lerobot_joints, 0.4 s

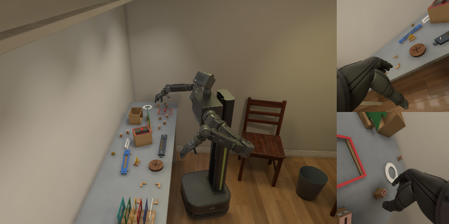R joints 114 115 -117 99 72 -45 -20, 353 -638 920, 2 -34 -94, 100 5 0, 30, tips 12 10 104, 13 69 105, 5 36 62, -8 34 56, -18 33 50. L joints -65 59 94 137 89 -81 17, 301 421 1074, 0 0 -100, -100 0 0, 81, tips 13 10 103, 18 -89 104, 3 -90 105, -11 -90 102, -24 -88 86. Torso joints 711. Base. Camera 626 1552 2079, -15 -85 -50, -98 18 -2
{"right_j1.pos": 114.2, "right_j2.pos": 115.3, "right_j3.pos": -117.4, "right_j4.pos": 99.0, "right_j5.pos": 71.6, "right_j6.pos": -45.4, "right_j7.pos": -19.8, "right_grip.pos": 37, "right_thumb_x.pos": 12.3, "right_thumb_y.pos": 10.2, "right_thumb_z.pos": 104.4, "right_index_x.pos": 12.6, "right_index_y.pos": 68.7, "right_index_z.pos": 105.0, "right_middle_x.pos": 5.1, "right_middle_y.pos": 36.5, "right_middle_z.pos": 62.5, "right_ring_x.pos": -8.5, "right_ring_y.pos": 33.7, "right_ring_z.pos": 55.8, "right_little_x.pos": -18.0, "right_little_y.pos": 32.9, "right_little_z.pos": 50.3, "left_j1.pos": -65.4, "left_j2.pos": 59.3, "left_j3.pos": 93.9, "left_j4.pos": 137.2, "left_j5.pos": 89.4, "left_j6.pos": -80.8, "left_j7.pos": 16.8, "left_grip.pos": 100, "left_thumb_x.pos": 12.7, "left_thumb_y.pos": 10.3, "left_thumb_z.pos": 103.3, "left_index_x.pos": 17.7, "left_index_y.pos": -89.0, "left_index_z.pos": 104.3, "left_middle_x.pos": 3.3, "left_middle_y.pos": -89.5, "left_middle_z.pos": 105.2, "left_ring_x.pos": -10.5, "left_ring_y.pos": -90.1, "left_ring_z.pos": 102.1, "left_little_x.pos": -23.7, "left_little_y.pos": -87.9, "left_little_z.pos": 85.7, "t1.pos": 710.7, "forward.pos": 0.0, "left.pos": 0.0, "turn_left.pos": 0.0}

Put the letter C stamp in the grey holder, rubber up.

{"right_j1.pos": 113.8, "right_j2.pos": 113.7, "right_j3.pos": -122.5, "right_j4.pos": 96.6, "right_j5.pos": 71.0, "right_j6.pos": -39.8, "right_j7.pos": -18.8, "right_grip.pos": 15, "right_thumb_x.pos": 12.3, "right_thumb_y.pos": 20.6, "right_thumb_z.pos": 104.5, "right_index_x.pos": 12.6, "right_index_y.pos": 56.6, "right_index_z.pos": 105.0, "right_middle_x.pos": 5.1, "right_middle_y.pos": 36.4, "right_middle_z.pos": 61.8, "right_ring_x.pos": -8.5, "right_ring_y.pos": 33.6, "right_ring_z.pos": 55.9, "right_little_x.pos": -17.8, "right_little_y.pos": 32.9, "right_little_z.pos": 50.4, "left_j1.pos": -65.4, "left_j2.pos": 59.3, "left_j3.pos": 93.9, "left_j4.pos": 137.2, "left_j5.pos": 89.4, "left_j6.pos": -80.8, "left_j7.pos": 16.8, "left_grip.pos": 100, "left_thumb_x.pos": 12.7, "left_thumb_y.pos": 10.3, "left_thumb_z.pos": 103.3, "left_index_x.pos": 17.7, "left_index_y.pos": -89.0, "left_index_z.pos": 104.3, "left_middle_x.pos": 3.3, "left_middle_y.pos": -89.5, "left_middle_z.pos": 105.2, "left_ring_x.pos": -10.5, "left_ring_y.pos": -90.1, "left_ring_z.pos": 102.1, "left_little_x.pos": -23.7, "left_little_y.pos": -87.9, "left_little_z.pos": 85.7, "t1.pos": 710.7, "forward.pos": 0.0, "left.pos": -0.1, "turn_left.pos": 0.0}
